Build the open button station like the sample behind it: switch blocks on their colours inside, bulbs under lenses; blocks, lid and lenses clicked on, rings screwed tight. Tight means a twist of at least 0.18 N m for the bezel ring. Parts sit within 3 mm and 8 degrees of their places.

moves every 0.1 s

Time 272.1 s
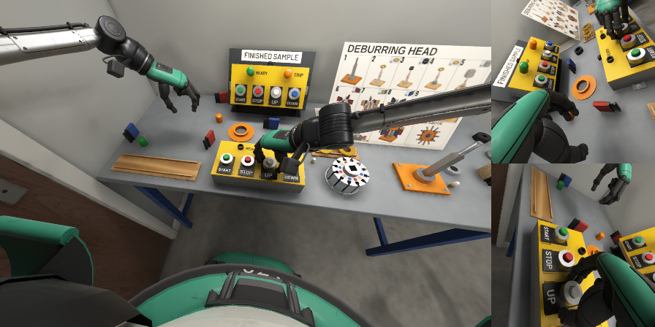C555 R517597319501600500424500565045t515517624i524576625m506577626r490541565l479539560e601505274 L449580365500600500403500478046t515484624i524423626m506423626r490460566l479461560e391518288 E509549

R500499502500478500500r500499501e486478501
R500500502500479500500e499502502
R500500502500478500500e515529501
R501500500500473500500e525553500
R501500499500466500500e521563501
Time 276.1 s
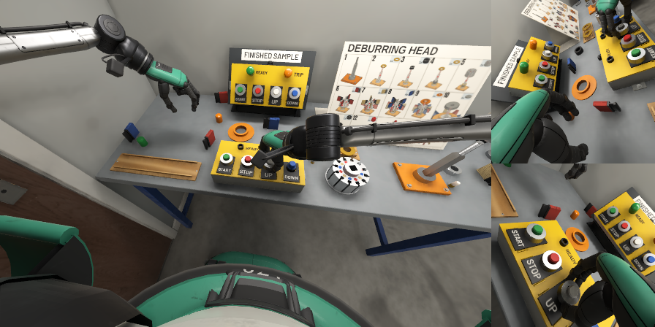C555 R517596319500600499471501596030t515524624i524570626m506568625r490541557l478541551e605523275 L449579365500600500403500478046t515484624i524423626m506423626r490460566l479461560e391518288 E509549

R498499500500560500500m500496499r500502499
R498499500501562500500t503510498i499493498
R498499500501562499500t503508498i499495498m500498499e448516532
R498499500500562499500t504507499i499496499e445501528
R498499499499561499500r500500501l501500501e444479522
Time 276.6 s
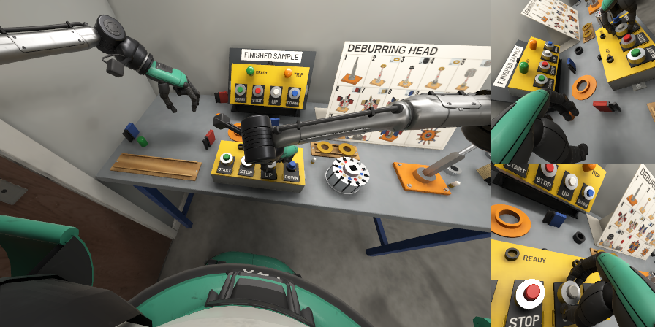C555 R517596319499600500569501573031t514523624i523570625m506569625r490543556l478542551e584528290 L449580365500600500403500478046t515484624i524423626m506423626r490460566l479461560e391518288 E509549

R498499500500562499500t504512498i499493499m500496499e449480516
R499498500500550499500t504518496i499489498m500493498
R499499500500527499500i499489497
Rt504515496r500500499l500500499
Rt503512497i499491498m500494498
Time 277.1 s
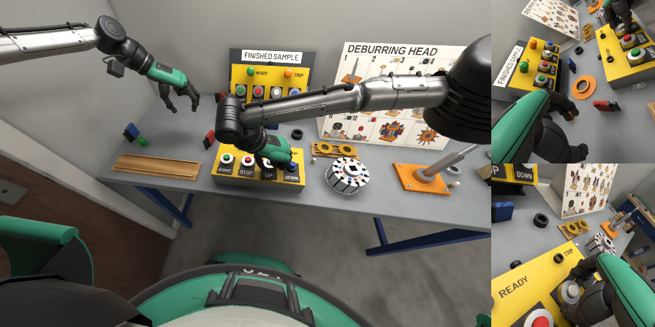C555 R517597319500600500597500526030t515524624i524570625m506568625r490543557l478542551e570525294 L449580365500600500403500478046t515484624i524423626m506423626r490460566l479461560e391518288 E509549

Rt503511498i499493499m500495499
Rt502508499i499495499m500497499
R499499501500499500500t501503500i500498500m500499500
R500499501500497500500t500499500i500500499m500500499
R500499501500493500500t500499500i500501500m500501500
R499499501500487500500t500498500i500502500m500502500
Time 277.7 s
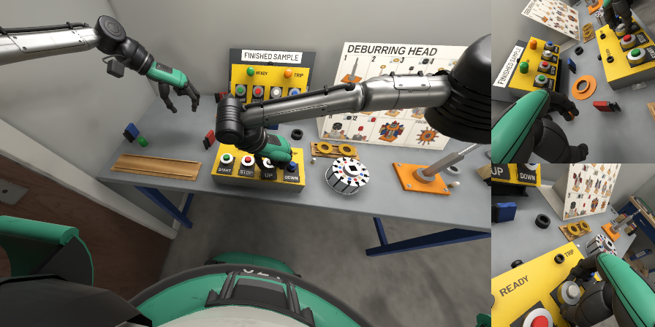C555 R517596319500600500595500530033t515522625i524571625m506570625r490543556l478542551e571525294 L449580365500600500403500478046t515484624i524423626m506423626r490460566l479461560e391518288 E509549

R499499500500470500500t500498500i500502500m500503500e512487496
R500499500500454499500t500495500i500505500m500506500r500499502l500500501
R501499500500444499500m500506500r500499504l500499503e534477486
R501499500500442500500m500504500 Le500500499
R501500499501441500500r500499506l501498505e543484477
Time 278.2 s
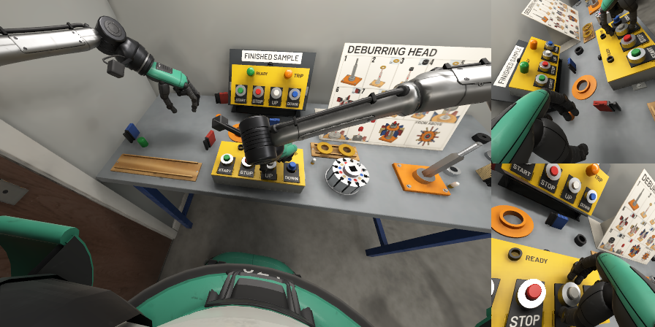C555 R517596320500600500549500587044t515517625i524576626m506577625r490542559l478541553e583517289 L449580365500600500402500478046t515484624i524423626m506423626r490460566l479461560e391519288 E509549

R501502499500441500500l500500503
R500500500500442500500r500499505l500500503e543491470
R500499501500443500500r500499503l500500502
R500500499500445500500r500500502e525486475
R501502499500448500500r500500501
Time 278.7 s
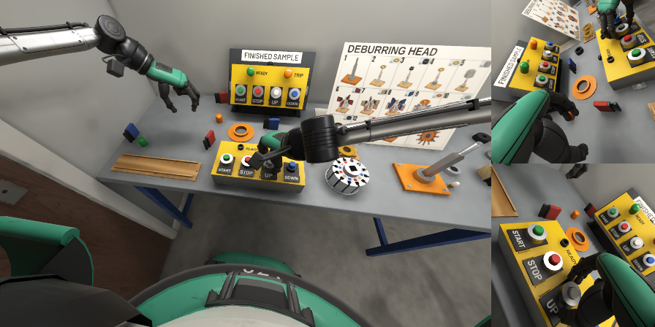C555 R517597319502600500454501589045t515517625i524577626m506577625r490540565l478540558e601511276 L449580365500600500403500478046t515484624i524423626m506423626r490460566l479461560e391519288 E509549

R500500501500457501500l500500501e497471491
R500500502500469501500
R500500501499477501500
R500500500500479500500m501498500l501499501
R500499501501479500500m500499500e510517500
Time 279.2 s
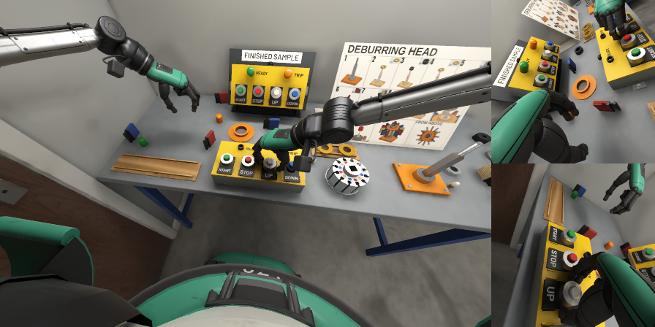C555 R517597319501600500414500551045t515517625i524577626m506577625r490540566l478540559e598500274 L449580365500600500403500478046t515484624i524423626m506423626r490460566l479461560e391519288 E509549

R500499500500477500500
R501500500499470500500e524559500
R501499501500463500500e515564503
R501500500500456500500e502558508
R500501498500449500500
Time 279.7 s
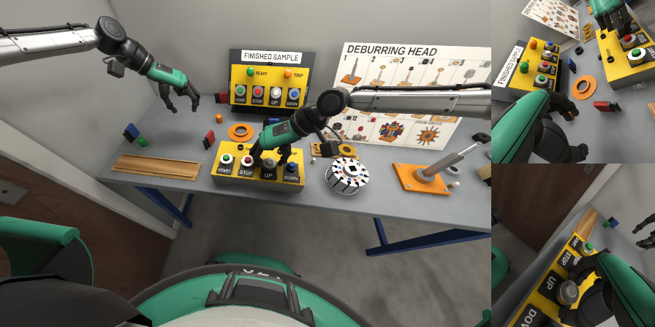C555 R517597320501600500400501500043t515517625i524577626m505574625r490540566l479539559e605525275 L449580365500600500403500478046t515484624i524423626m506423626r490460566l479461560e391519288 E509549

R498501498500443500500m501503501
R498500499500441499500e460512530
R499499500500441499500
R499499500501441499500e453500527
R499499500500449499500
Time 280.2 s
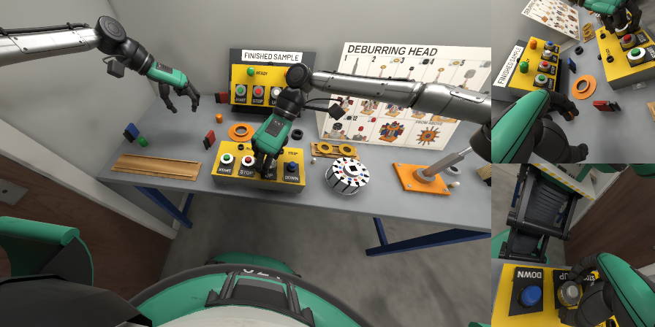C555 R517597319499600500445500417045t515517625i524577626m506577626r490540566l479539559e588533288 L449580365500600500403500478046t515484624i524423626m506423626r490460566l479461560e391519288 E509549

R500499500500469498500
hold
hold
hold
R500500500501501500500t500502500i500497500m500497500
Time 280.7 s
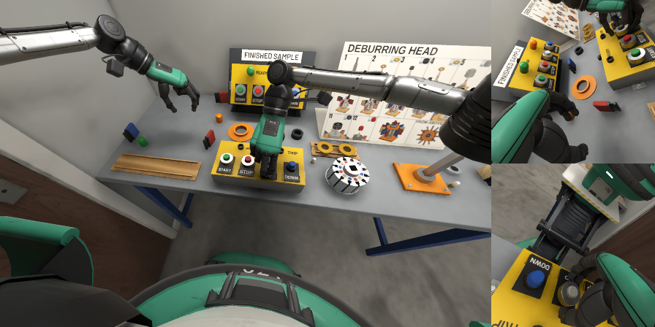C555 R517596319500600500469500405045t515517625i524577626m506577626r490540566l479539559e581532291 L449580365500600500403500478046t515484624i524423626m506423626r490460566l479461560e391519288 E509549

R499500500501502500500t500505500i500494500m500494500
R500500500500504500500t500505500
R500500500500506500500t500505500i500495500m500494500
R501500500500515500500t500501500i500499500m500498500
R500500500500526500500t501507499i500496499m500496499r500500499e521498490
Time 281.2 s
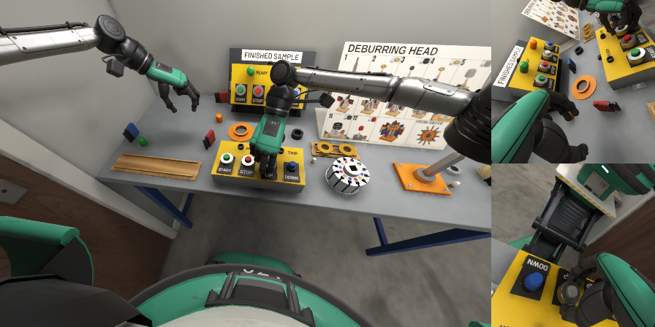C555 R517596319500600500459500409034t515521625i524571626m506570626r490540566l479539559e583532290 L449580365500600500403500478046t515484624i524423626m506423626r490460566l479461560e391519288 E509549

R500501500500542500500t502515497i499492498m500493497r500500497l500500498
R500501500500555501500t502522494i499489497m500489496e543494475
R501501500500561501500r500500497l501500497
R501500499501561501500i498489498m499490497r500500497
R500500499500554501500l501501497e531483474
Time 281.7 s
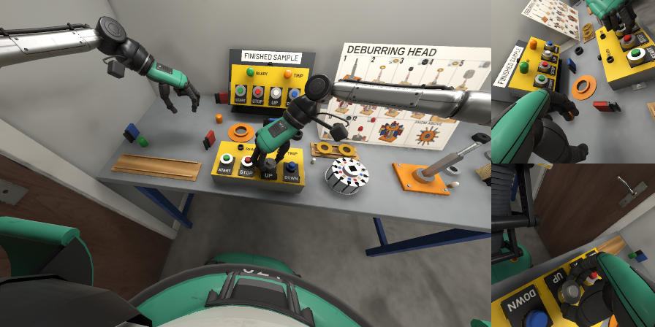C555 R517597320501600500403501474030t514524624i524569625m506569625r490540562l479539556e602530279 L449580365500600500403500478046t515484624i524423626m506423626r490460566l479461560e391519288 E509549

R499500500500546501500t503518496r500500497e520473481
R499500500500541500500t503515496i499491498m500492497r500500497l500500498
R500500500500538500500t503513497i499493498m501494498l500500498
R500500499500535501500t502510498i499494499m501496499r499501497l500500498e504487493
R500500499500534501500t502509498i499495499m500497499e505506495
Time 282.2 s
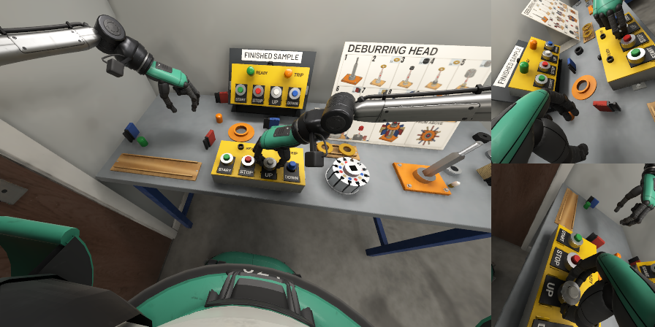C555 R517597319501600500410500543030t514523624i524569625m506569625r491540558l479540553e607518272 L449580365500600500403500478046t515484624i524423626m506423626r490460566l479461560e391519288 E509549

R500500499500536500500i499496499l500501499
R500500500500540500500t503508499m500496499r500501499l500501499
R500499500500544500500t503509499i499495499
R499499500500550500500t503513497i499492498m500493498r500502499l500501499
R499499500500557500500t503514497
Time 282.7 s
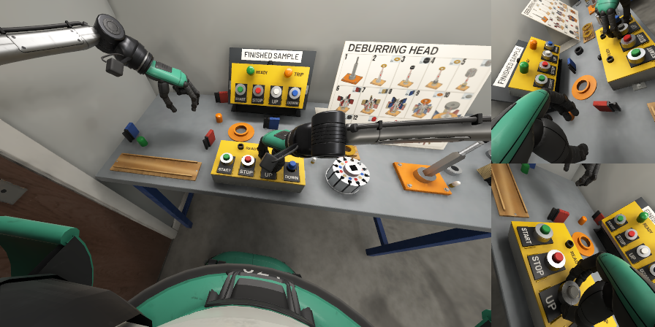C555 R517596319500600500459500591031t514523624i524569625m506569626r490542557l478541551e606524274 L449579365500600500403500478046t515484624i524423626m506423626r490460566l479461560e391519288 E509549

R499499500500562500500t503513497e460513534
R499499500500563500500t503511498i499493499m500494498
R499498500500563500500i499494499m500495498e447513532
R499499500500563499500t504510498e446503528
R499499499499563499500t504509498i499495499m500496499e442482524
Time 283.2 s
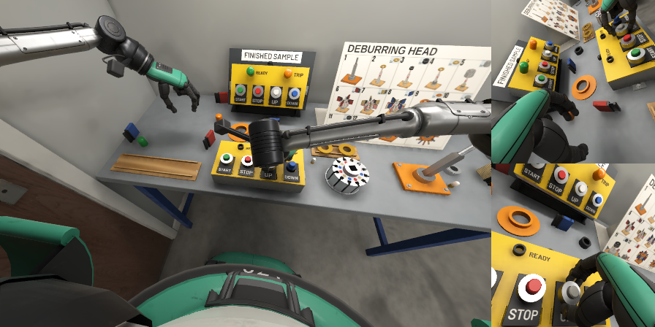C555 R517597319499600500559500581031t514523624i524569626m506569625r490543556l478542551e585530289 L449580365500600500403500478046t515484624i524423626m506423626r490460566l479461560e391519288 E509549

R499499499499564499500t504508499i499496499m500497499e449481517
R499499499499551499500e464489510
R499499499499528499500
Rt503509499i499495499m500495499
hold
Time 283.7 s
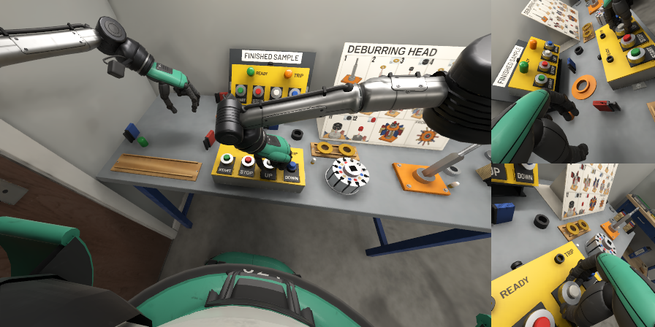C555 R517597319500600501597499526031t515523624i524569626m506569625r490543556l478542551e570525294 L449580365500600500403500478046t515484624i524423626m506423626r490460566l479461560e391519288 E509549

hold
Rt502507499m501497499
Rt501505499i499496499r500500501l500500501
R499499500t501504499i499497499m500498499r500499502l501499502
Rt501503499r500499503l501499503
